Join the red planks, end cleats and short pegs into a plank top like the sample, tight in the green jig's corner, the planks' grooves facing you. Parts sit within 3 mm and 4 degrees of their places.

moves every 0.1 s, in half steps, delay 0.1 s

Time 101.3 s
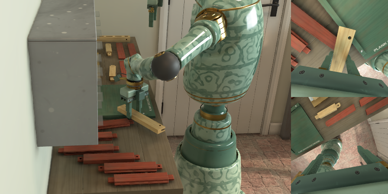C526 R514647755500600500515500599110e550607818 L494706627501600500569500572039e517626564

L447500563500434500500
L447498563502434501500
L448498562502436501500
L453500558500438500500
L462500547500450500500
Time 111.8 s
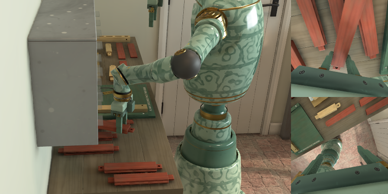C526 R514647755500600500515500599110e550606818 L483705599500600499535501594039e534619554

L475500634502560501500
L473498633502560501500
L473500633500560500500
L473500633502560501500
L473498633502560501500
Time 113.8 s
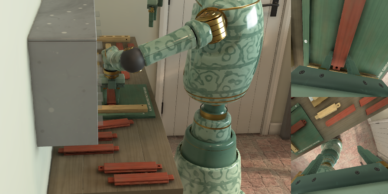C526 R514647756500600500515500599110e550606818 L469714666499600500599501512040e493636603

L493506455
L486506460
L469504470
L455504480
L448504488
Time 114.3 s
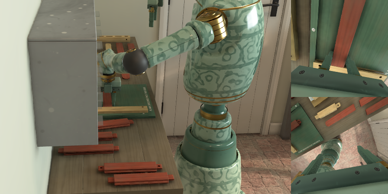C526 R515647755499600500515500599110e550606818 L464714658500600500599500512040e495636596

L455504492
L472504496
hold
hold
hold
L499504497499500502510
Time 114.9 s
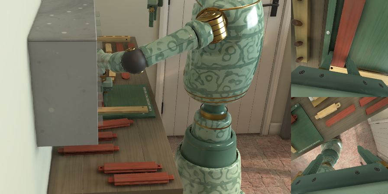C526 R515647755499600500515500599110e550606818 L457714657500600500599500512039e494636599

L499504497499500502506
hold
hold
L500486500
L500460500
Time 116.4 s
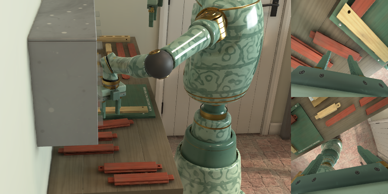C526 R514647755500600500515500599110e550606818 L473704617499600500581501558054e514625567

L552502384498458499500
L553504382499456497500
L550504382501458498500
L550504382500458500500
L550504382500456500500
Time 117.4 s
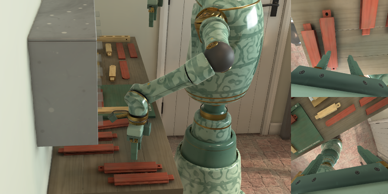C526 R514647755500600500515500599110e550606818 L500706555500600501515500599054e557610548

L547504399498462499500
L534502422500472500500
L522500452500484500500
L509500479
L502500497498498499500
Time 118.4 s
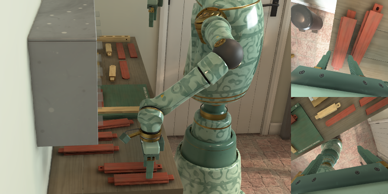C526 R515647755500600500515500599110e550606818 L509707534500600500488500599054e564608548

L499544502
L500538500
L502522501
L502506501500500500480
hold
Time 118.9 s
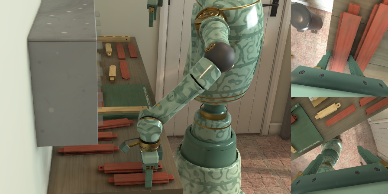C526 R514647755500600500515500599110e550606818 L509716535500600499488501599054e558611548

hold
hold
L500494500
L500472500
L498450506500502500500
L489444538500512500500e533488500
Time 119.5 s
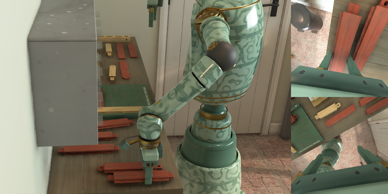C526 R514647755500600500515500599110e550606818 L508713535500600499488501599045e559610548

L479452577500524500500
L469470606500534500500
L465490623501540498500
L464500629503542499500
L462502631503542499500
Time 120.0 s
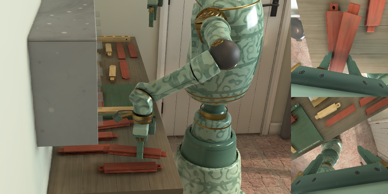C526 R515647755500600500515500599110e550606818 L502704559500600498516502599045e561608548

L462500631503542499500
L464500629500540500500
L464500629502540501500
L464500629502542501500
L464500629500542500500e402538536
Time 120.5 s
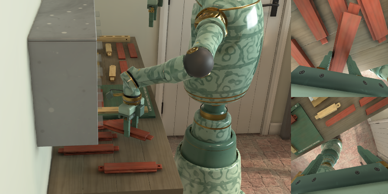C526 R514647755500600500515500599110e550606818 L492705593500600499551501586045e543616551

L462500631500542500500e395534548
L464498629503542499500
L465500627503542499500
L465500627502540501500
L465500627502540501500
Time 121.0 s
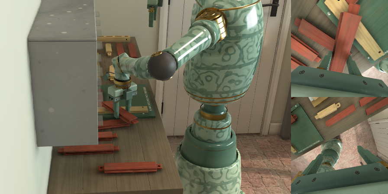C526 R514647755500600500515500599110e550606818 L482705628500600499580500560045e516626565

L464498629502542501500
L464498629502542501500
L464500629502540501500
L465500623501540503500
L472498598501532503500
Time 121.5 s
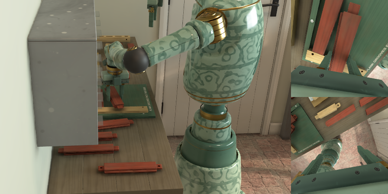C526 R514647755500600500515500599110e550606818 L473706662501600500597500526045e496633593

L481498569502522501500
L490498534502512501500
L496500509
hold
hold
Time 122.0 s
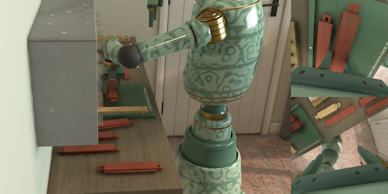C526 R514647755500600500515500599110e550606818 L469706675500600500599500511045e491634608

hold
L498516499
L496534499
L495542497
L495536492
L493522481499500502500
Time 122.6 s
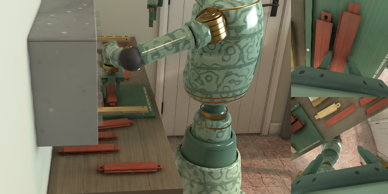C526 R514647755500600500515500599110e550606818 L468712674500600500599500511045e491638609

L491506473
L489506466
L489506469
L493506478
hold
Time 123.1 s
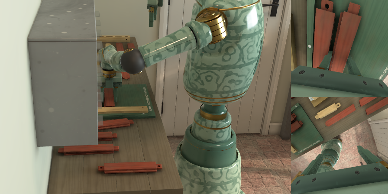C526 R515647756499600500515500599110e550606818 L466714669500600500599500511045e493639605

hold
L500506493497500501510
L500506493497500501507
hold
hold
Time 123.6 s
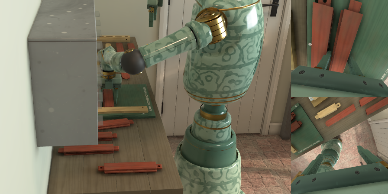C526 R514647755500600500515500599110e550606818 L466714668500600499599500511053e493639604

hold
L503498499
L503494499
L503470499
L503450499500498500500
L504452491500488500500
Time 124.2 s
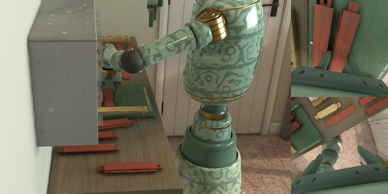C526 R514647755500600500515500599110e550606818 L466709667499600499599501512052e492636603

L505470477501474498500
L508488455501450498500
L512498438500430500503
L514502428500420500500
L515504426501418498500
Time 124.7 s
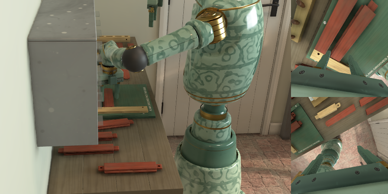C526 R514647755500600500515500599110e550606818 L468705657499600499586501551055e495632595

L515504426501418498500
L514504428501418498500
L514502428500418500500
L514502428500418500503
L514502428501418498500e538480453
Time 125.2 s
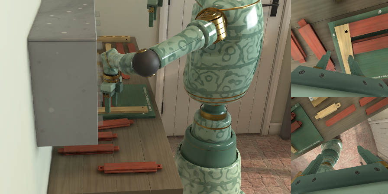C526 R514647755500600500515500599110e550606818 L471706637499600500527500596055e504629579

L513502432501424498500
L510502444500438500500
L509502461498456499500
L504500479499476497500
hold
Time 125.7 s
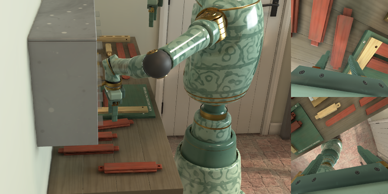C526 R515647755500600500515500599110e550606818 L474707623500600500471500596058e513626568

L500500500500500500500
hold
hold
hold
L498520499
L495540497498500499500
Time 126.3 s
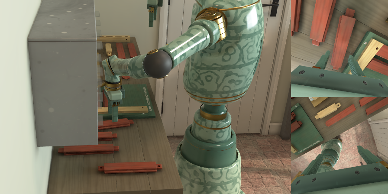C526 R514647755500600500515500599110e550606818 L474707623500600500470500595058e513625568

L497546498
L500540500
L500522500
L500506500500500500476
hold
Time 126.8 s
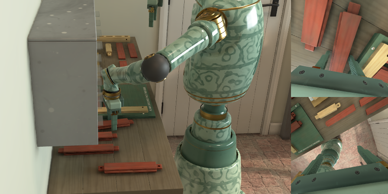C526 R514647755500600500515500599110e550606818 L473717622501600499470501595058e511630571

hold
hold
L501494498
L501474498
L502452504500504500500
L503444521500520500500
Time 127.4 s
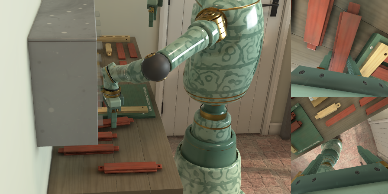C526 R514647755500600500515500599110e550606818 L473713622501600499470501595045e512629570

L507448540500538500500
L508470558500552500500
L508488568500562500500
L509500570500566500500
L509500570502566501500
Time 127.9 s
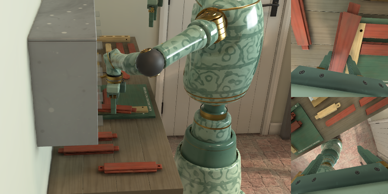C526 R514647755500600500515500599110e550606818 L475705635501600499512501599045e507627574

L511500571502566501500
L511500571502566501500
L509500570500566500500
L508500572500566500500
L508500572502566501500
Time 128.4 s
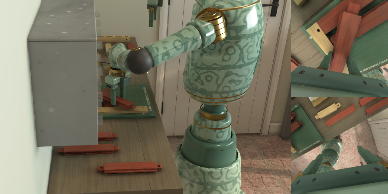C526 R514647755500600500515500599110e550606818 L478705654501600499568500574045e498631587

L511500571502566501500
L510500569502564501500
L510500566502562501500
L508500553502550501500
L506498538502534501500
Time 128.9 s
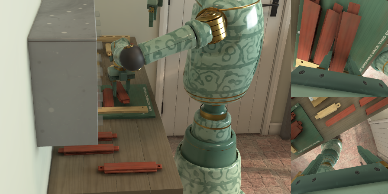C526 R514647755500600500515500599110e550606818 L480706672500600500597500523045e492634602

L504498519502518501500
hold
L500500500
L500500500500500500500
hold
hold
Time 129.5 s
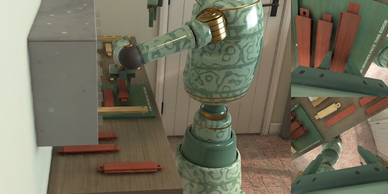C526 R514647755500600500515500599110e550606818 L480706676500600500599500512045e491635606

hold
L498516499
L497536498498500499500
L495542492
L493532488
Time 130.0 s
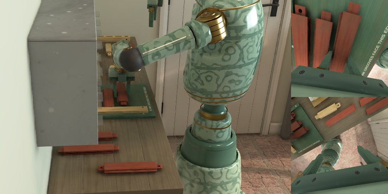C526 R514647755500600500515500599110e550606818 L480711676501600499599499512045e492638607

L489518481
L486504474
L484502470
L484502473
L490502482
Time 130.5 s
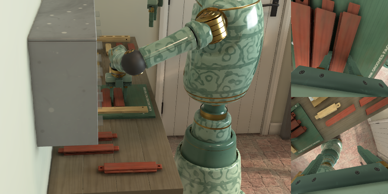C526 R515647755499600500515500599110e550606818 L476714670501600500599500512045e493639604

hold
hold
hold
L501502498500502500510
L501502498500502500507
hold
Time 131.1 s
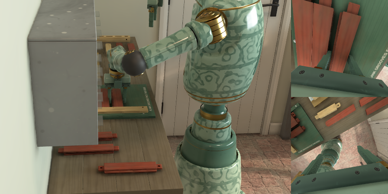C526 R515647755500600500515500599110e550606818 L476714669501600500599499511054e494639602

hold
hold
L504498501
L504482501
L503458499
L501450491499506502500
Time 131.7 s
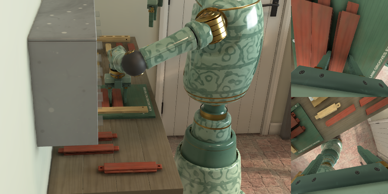C526 R514647755500600500515500599110e550606818 L476713669500600500599500511052e494639602

L501460477496516502500
L500478450493534503503
L497490417491556506500
L497496395490572508500
L497498391490578508500
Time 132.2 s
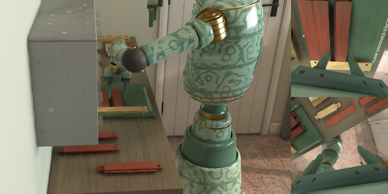C526 R514647756500600500515500599110e550606818 L476704658497600496599503486055e496633593

L494498389489580510500
L489500385489580510500
L484502382489578510503
L477506382489572510500e567472434
L468510384489566510500e565474444
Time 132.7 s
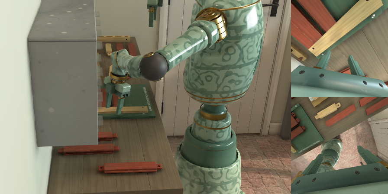C526 R514647755500600500515500599110e550606818 L473704628485599493565505424057e512629570

L461512388490562508500
L464510402491550506500
L472508426494536506500
L483506456495522504500
L493502481499510502500
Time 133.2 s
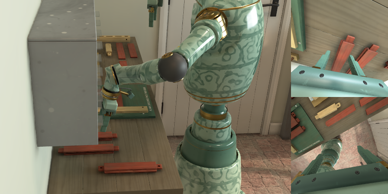C526 R514647755500600500515500599110e550606818 L464707602477597496521501402058e525624559

L498498496500504500500
hold
hold
hold
L502518501498500499500
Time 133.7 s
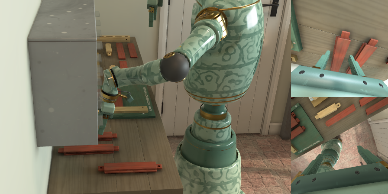C526 R514647755500600500515500599110e550606818 L463707599476597496515500401058e526624559

L503536499
L503542499
L503536499
L503520499
L502506501500500500476
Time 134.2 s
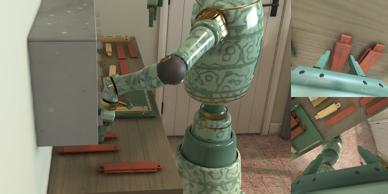C526 R514647755500600500515500599110e550606818 L463716599477597496515499401058e524627561

hold
hold
hold
L500494500
L500474500
L503454507500498500500
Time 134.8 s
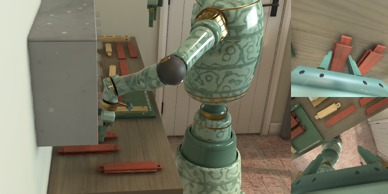C526 R514647755500600500515500599110e550606818 L463715599477597496515499401045e524627560

L516452541500486500500
L530462582498472499500
L537474608498464499500
L539482616500460500500e434518550
L538488621501454498500e423520567
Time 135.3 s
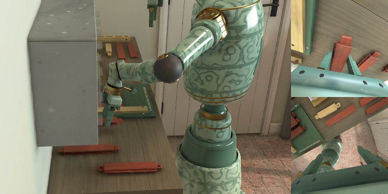C526 R515647755500600500515500599110e550606818 L468706614478597491532499405045e519627564

L537494619501448498500e417522584
L531498621500442500500
L530500622500438500500
L528500621501436498500
L528500621500436500500
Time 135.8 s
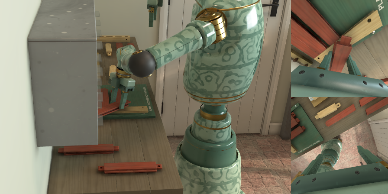C526 R514647755500600500515500599110e550606818 L477705645484597482573499432045e499633587

L529500624500434500500
L529500624502434501500
L528500621502436501500
L526500617502440501500
L523500596502452501500
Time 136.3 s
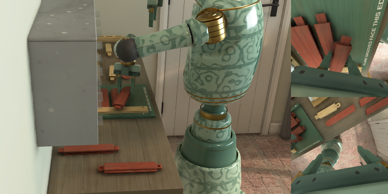C526 R514647755500600500515500599110e550606818 L486705681498597475599500490045e488633628

L517498566502466501500
L508498532502482501500
hold
L500500500
hold
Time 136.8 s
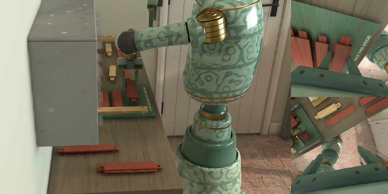C526 R514647755500600500515500599110e550606818 L489705693502597476599501511045e488632637

hold
hold
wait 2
L496516499498498499500
L491534499
L492540495500500500500
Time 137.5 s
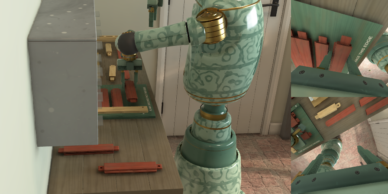C526 R515647755500600500515500599110e550606818 L488708693503597475599500512045e488633637

L493534488
L491520480
L489506473
L486502470
L485502471
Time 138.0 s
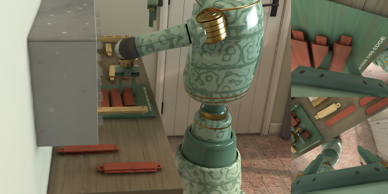C526 R515647756499600500515500599110e550606818 L485713689503597476599500511045e490637635

L490502482
hold
hold
L501502496500500500510
L501502496500500500507
hold
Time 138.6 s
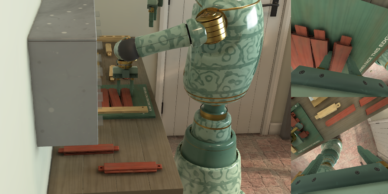C526 R515647756500600500515500599110e550606818 L484713686503597476599500512047e489637631

L500500500
hold
L502498501
L504492501
L504470501
L502450497500502500500
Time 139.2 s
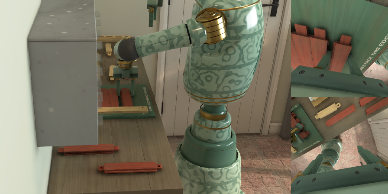C526 R514647755500600500515500599110e550606818 L484713686503597476599500512052e489637631

L500452478500510500500
L499470454498520499500
L495486416498538499500
L494496384500554500503e517504382
L494498370500560500500e532508363
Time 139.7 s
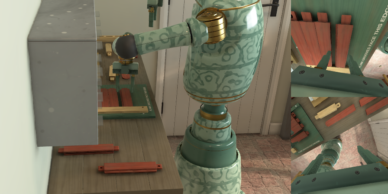C526 R514647756500600500515500599110e550606818 L483704673497597476600500490054e487631621

L494498367500562500500
L494498367499562502500
L494498367499562502500
L493500369500562500500
L487500370499560502503
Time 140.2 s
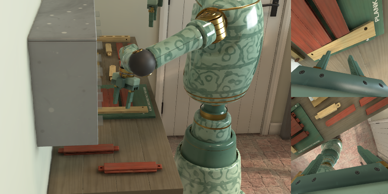C526 R514647755500600500515500599110e550606818 L481703638485597482579501438055e501631583

L483502369499556502500
L480504370497552501500
L474508371497548501500
L469510372499546502500
L466510373499544502500
